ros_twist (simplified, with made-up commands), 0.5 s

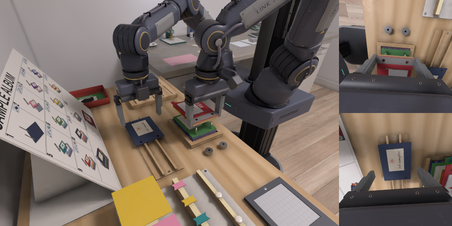R 578 103 73, 0 0 -100, -100 -1 0, 106. L 421 210 81, -1 0 -100, 100 0 -1, 90. Base. Camera 722 581 413, -37 -74 -56, -89 46 -2

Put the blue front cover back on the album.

right_twist: {linear: {x: 0.000, y: 0.000, z: -0.001}, angular: {x: 0.00, y: 0.00, z: 0.00}}
right_gripper: {position: 0.106}
left_twist: {linear: {x: 0.000, y: 0.001, z: -0.014}, angular: {x: 0.00, y: 0.00, z: 0.00}}
left_gripper: {position: 0.084}
cmd_vel: {linear: {x: 0.000, y: 0.000}, angular: {z: 0.000}}
